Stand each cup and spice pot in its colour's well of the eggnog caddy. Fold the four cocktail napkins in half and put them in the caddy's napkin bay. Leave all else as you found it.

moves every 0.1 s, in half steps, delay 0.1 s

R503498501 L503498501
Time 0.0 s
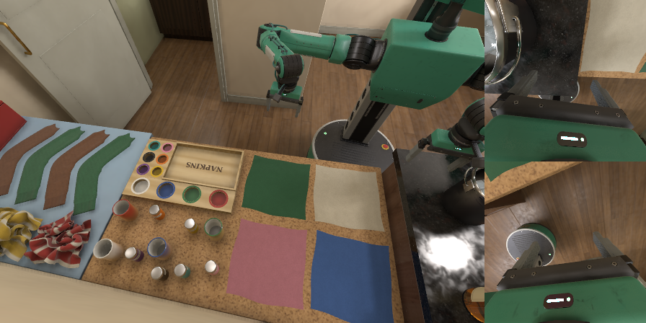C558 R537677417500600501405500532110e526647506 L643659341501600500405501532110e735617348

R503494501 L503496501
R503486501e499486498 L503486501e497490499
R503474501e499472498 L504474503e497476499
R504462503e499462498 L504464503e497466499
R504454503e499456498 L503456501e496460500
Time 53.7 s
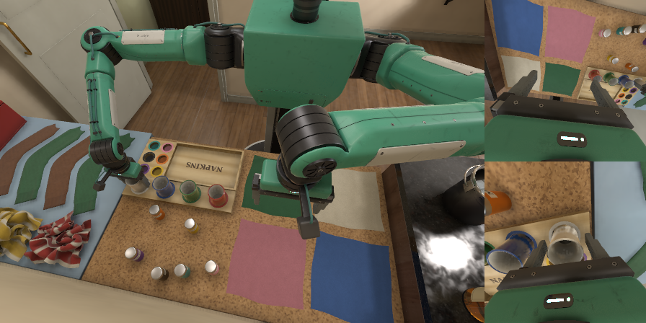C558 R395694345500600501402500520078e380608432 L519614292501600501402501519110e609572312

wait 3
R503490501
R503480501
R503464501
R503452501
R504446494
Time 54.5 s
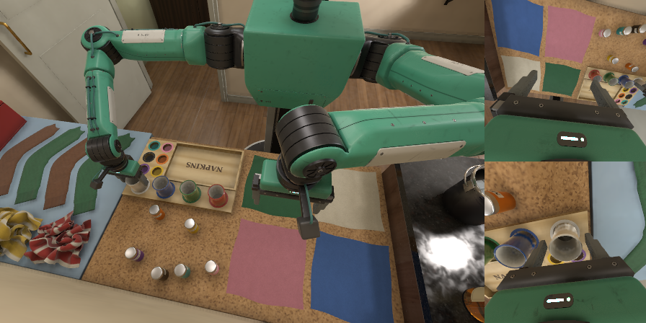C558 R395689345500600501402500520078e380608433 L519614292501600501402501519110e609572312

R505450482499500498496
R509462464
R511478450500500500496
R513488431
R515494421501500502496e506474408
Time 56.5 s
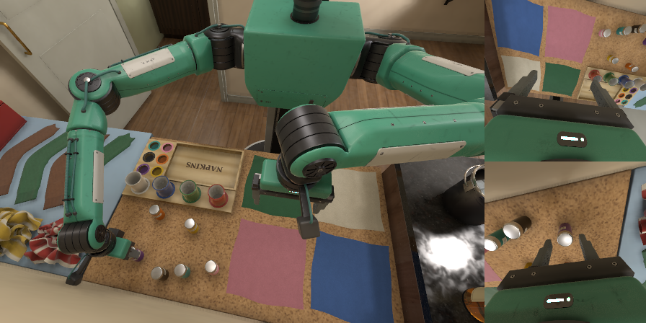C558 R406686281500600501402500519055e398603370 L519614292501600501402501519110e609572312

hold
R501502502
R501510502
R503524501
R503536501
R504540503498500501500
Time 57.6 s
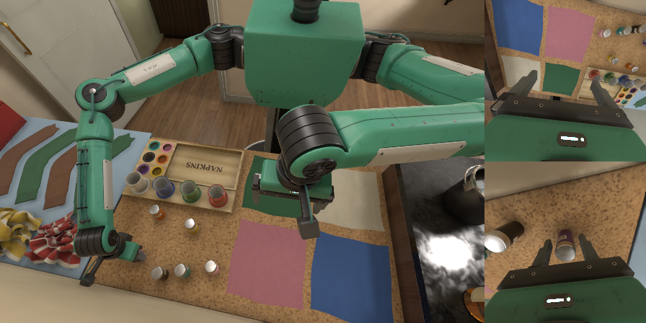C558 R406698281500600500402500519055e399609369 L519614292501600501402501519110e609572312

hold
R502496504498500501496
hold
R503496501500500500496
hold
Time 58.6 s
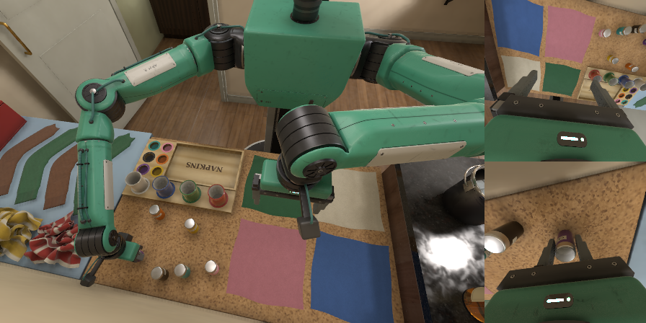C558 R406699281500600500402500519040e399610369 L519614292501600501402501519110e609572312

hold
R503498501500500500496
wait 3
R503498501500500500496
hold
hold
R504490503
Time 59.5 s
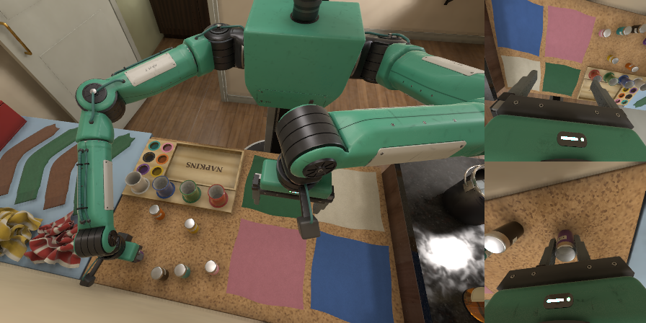C558 R406698281500600500402500519035e399610369 L519614292501600501402501519110e609572312

R504480503
R501460502e502482499
R502444504e499474503
R504426503e498470505
R504418503e498470505
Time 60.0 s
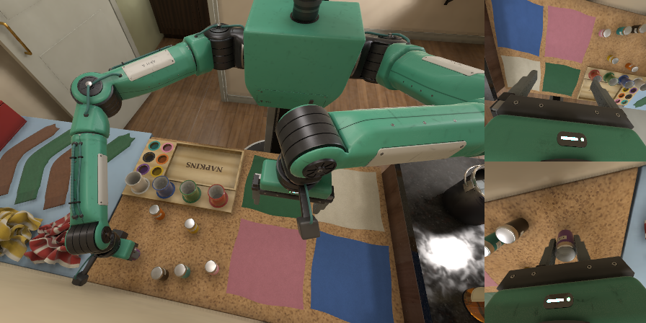C558 R406689281500600500402500519035e398606370 L519614292501600501402501519110e609572312

R503420505e497472508
R500432513e494472516
R499448530
R496466546
R491482564
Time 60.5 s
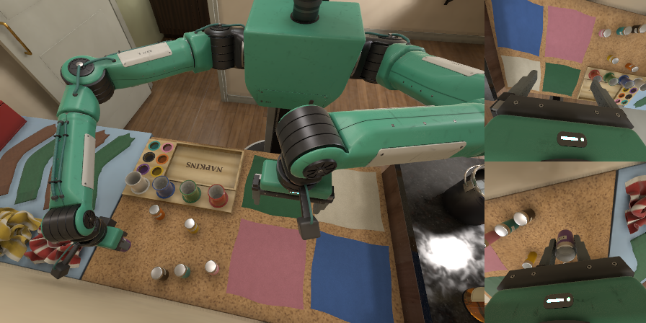C558 R405672286499600500402499519035e395597376 L519614292501600501402501519110e609572312

R491490578
R489496588500500500500e467500574
R489498592e469500582
R490498594e472510580
R488498595e476516583
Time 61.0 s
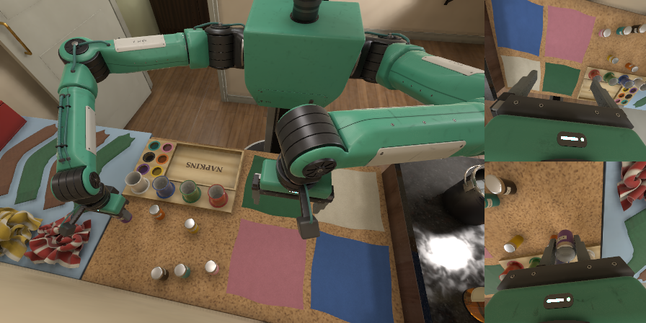C558 R402671308500600500402500519035e385597397 L519614292501600501402501519110e609572312

R487498593e480518583
R488498595e485520587
R488498595e489522592
R488498595
R488498595
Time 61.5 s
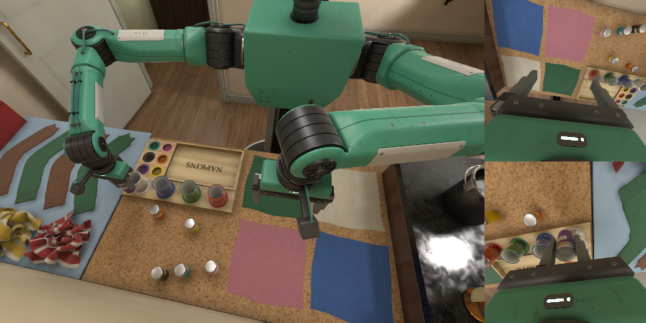C558 R398671334500600500402500519035e380602423 L519614292501600501402501519110e609572312

R489498592
R490498589501500502500
R489498583
R493506568
R495516554
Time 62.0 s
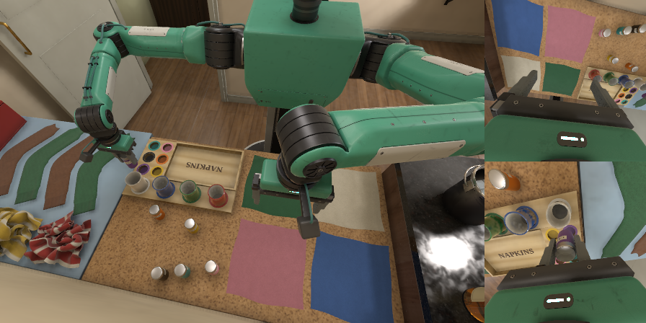C558 R395671358499600499402499519035e382612449 L519614292501600501402501519110e609572312

R496530533
R499540516
R501550506
R502554504
R501548502
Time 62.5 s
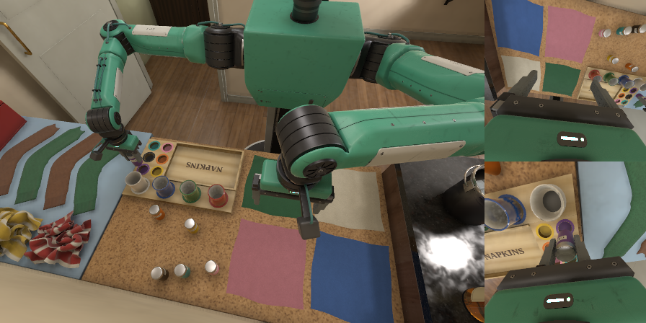C558 R394682364500600500402500519035e384615456 L519614292501600501402501519110e609572312

R503538501
R503526501
R503512501
R503504501
hold
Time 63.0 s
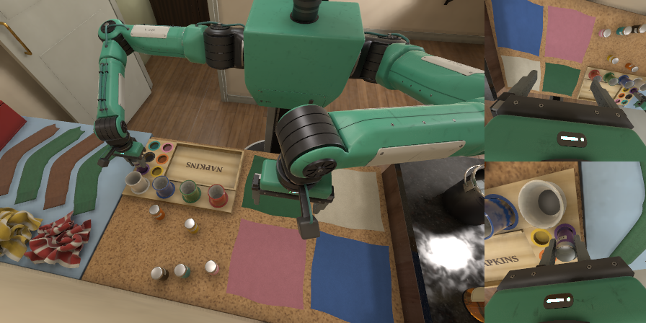C558 R394691364500600500402500519035e383614455 L519614292501600501402501519110e609572312

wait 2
R501498502
R502502499
R502506499501500497500
R502508499
R502508499500500500500
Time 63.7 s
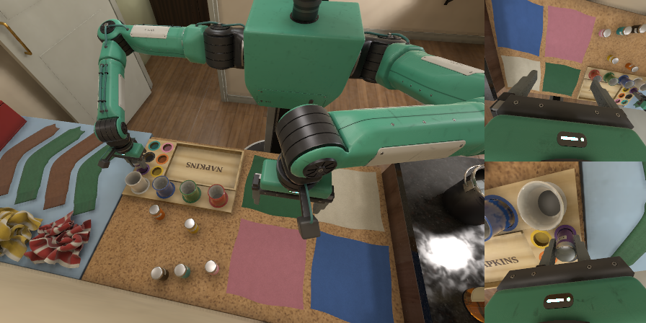C558 R394692364501600500402500519035e383614454 L519614292501600501402501519110e609572312

R503506501
R503506501
R503506501
R501506502
R502508504
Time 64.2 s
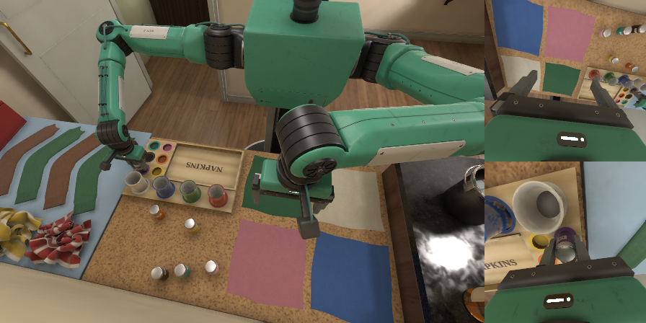C558 R394695363501600500402501519035e383613452 L519614292501600501402501519110e609572312

R504508503
R503508501
R503496501
R501496502
hold
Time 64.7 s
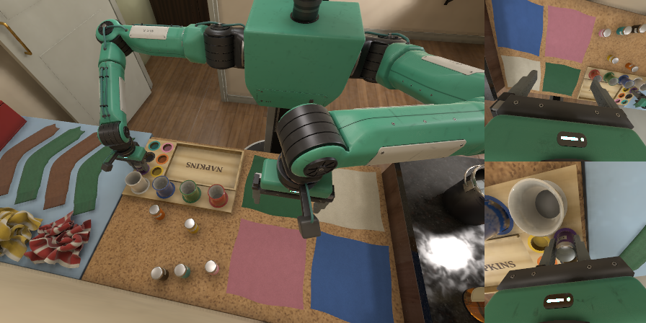C558 R394696364501600500402501519035e383613452 L519614292501600501402501519110e609572312

hold
hold
hold
R503498501500500500515
hold
hold
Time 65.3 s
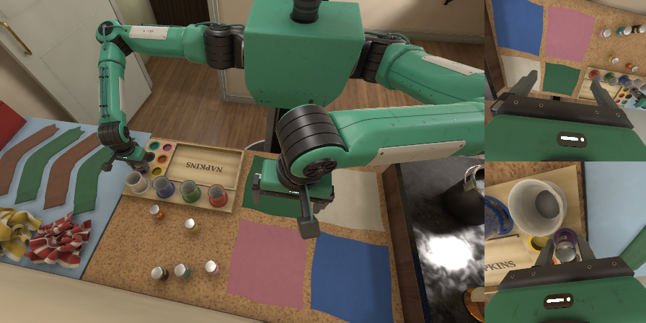C558 R394696363501600500402501519050e383613452 L519614292501600501402501519110e609572312

hold
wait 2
R501490502
R501478502
R503460501
R503446501
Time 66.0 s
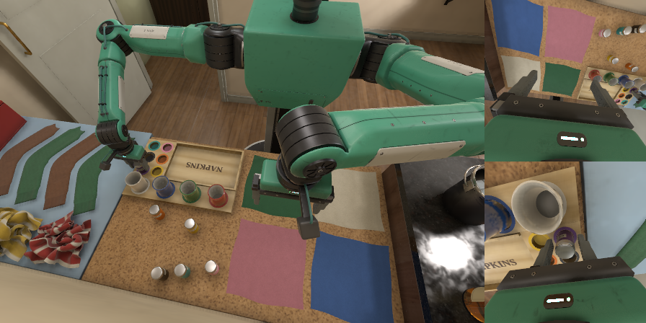C558 R393693363501600500402501519050e383613453 L519614292501600501402501519110e609572312

R503438501
R504438500500500500506
R512450492500504500500
R520466481500508500500
R535482467500510500500
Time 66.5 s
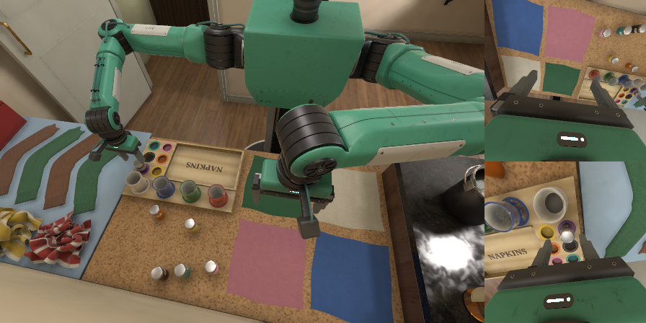C558 R395679362501600500402501521056e383613455 L519614292501600501402501519110e609572312

R547492455500514500500
R556496442500520500500
R563496434500522500500
R569496431500522500500
R569498431498524501500e498472401
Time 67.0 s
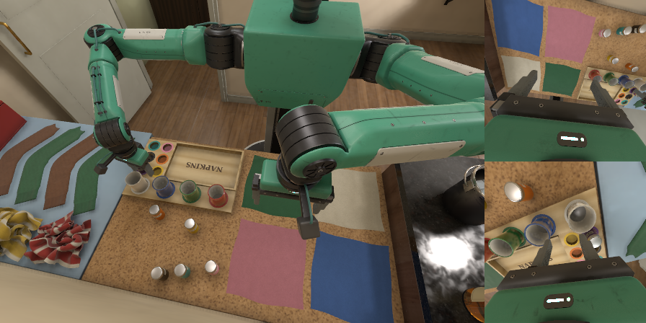C558 R409677347500600501407500537056e380609437 L519614292501600501402501519110e609572312

R567498432497524499500
R567494432499522498500
R570496433499522498500
R569496431498524501500
R567498432500524500500e526482398
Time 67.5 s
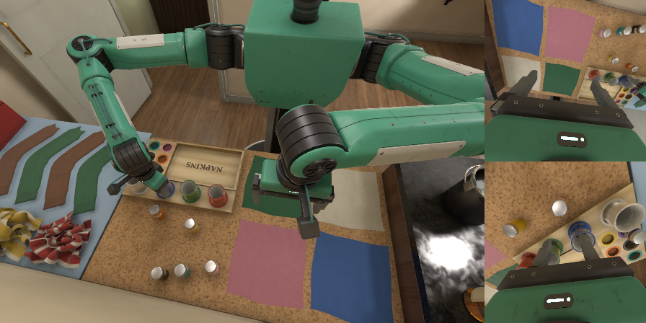C558 R427677328501600500418500557056e381603410 L519614292501600501402501519110e609572312

R570498433499522498500e531482403
R566504435497522499500
R563514438498522501500
R554526447500518500500
R543532457499514498500
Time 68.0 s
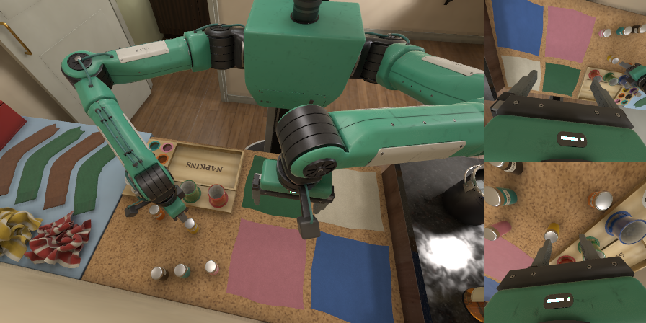C558 R445680310500600500432500573056e390599384 L519614292501600501402501519110e609572312

R529526473497510499500
R519514484498506501500
R508504494
hold
hold
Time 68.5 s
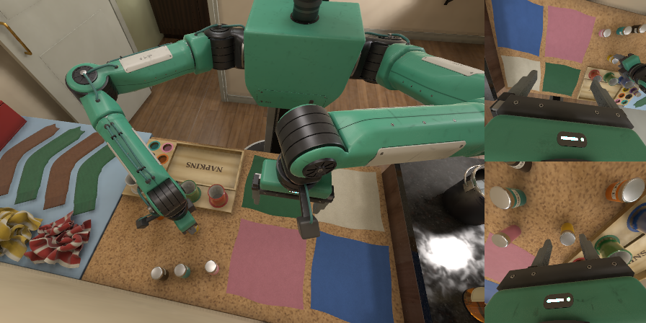C558 R450685304500600500437500578056e395602375 L519614292501600501402501519110e609572312

hold
hold
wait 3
R501506502
R502514504
R502526504e505510491
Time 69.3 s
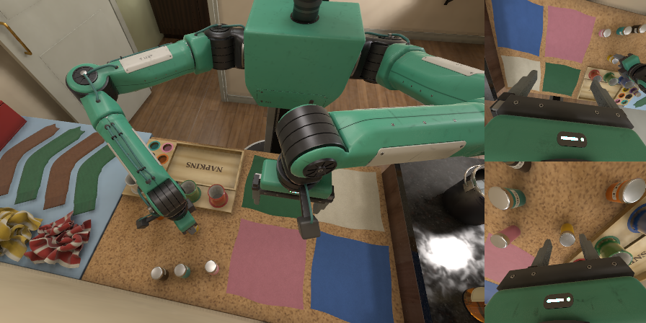C558 R450686304500600500437501578056e395602375 L519614292501600501402501519110e609572312

R503538505e507512488
R503544505
R501542506502502499500
R500530504
R502516504
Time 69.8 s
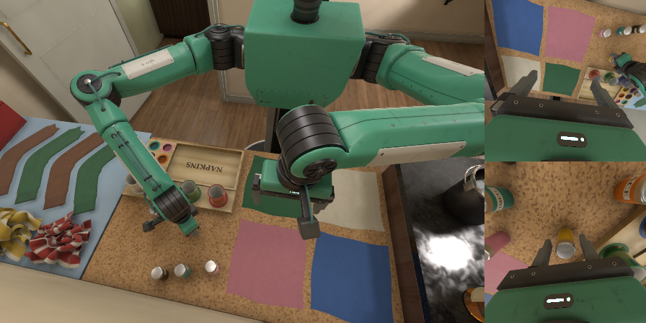C558 R450697305501600501438500578056e396606373 L519614292501600501402501519110e609572312

R504506503
hold
hold
R501496502499500503496
hold
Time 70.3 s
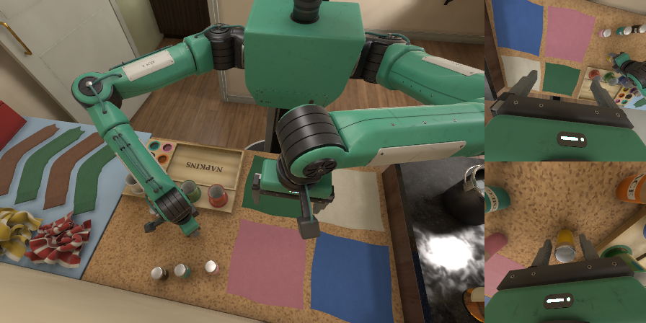C558 R450699305501600501438500578056e396608373 L519614292501600501402501519110e609572312

R503498501500500500496
hold
R503498501500500500496
hold
R501496502500500500496
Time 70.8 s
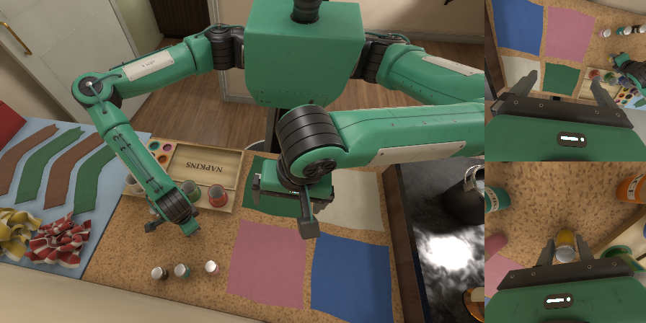C558 R450699305500600501438500578044e396608373 L519614292501600501402501519110e609572312

hold
R503498501500500500496
R504498503
R502498504500500500496
R501498502
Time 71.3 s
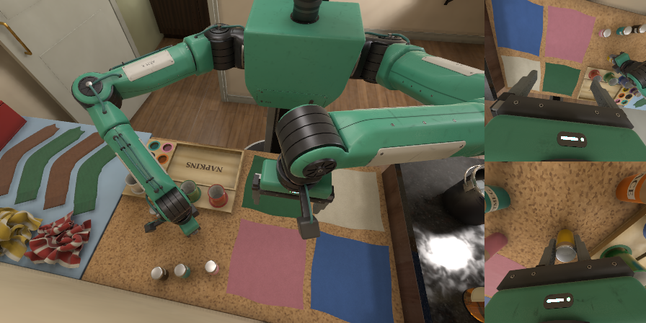C558 R450699305501600501438500578036e396608373 L519614292501600501402501519110e609572312

hold
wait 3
R503490501
R503480501
R503464501
R504448503e499478503
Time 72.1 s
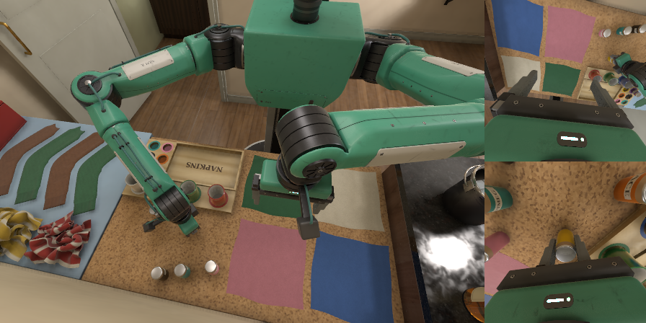C558 R450696305500600501438500578036e396607373 L519614292501600501402501519110e609572312

R502430504e497470508
R501418502e496464511
R501422506
R498428510
R488448521
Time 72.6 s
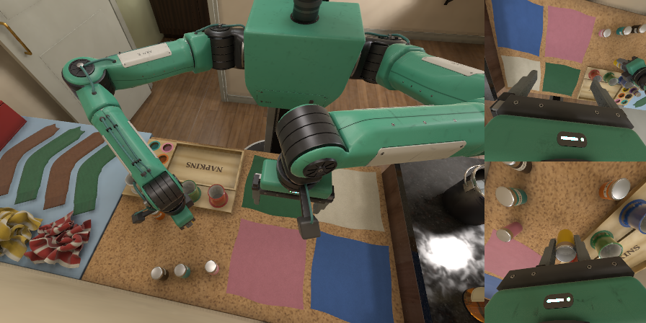C558 R450677306500600500438500578036e394599377 L519614292501600501402501519110e609572312

R478464533
R467480547
R459492562
R450496571e467506578
R447498575e470510584
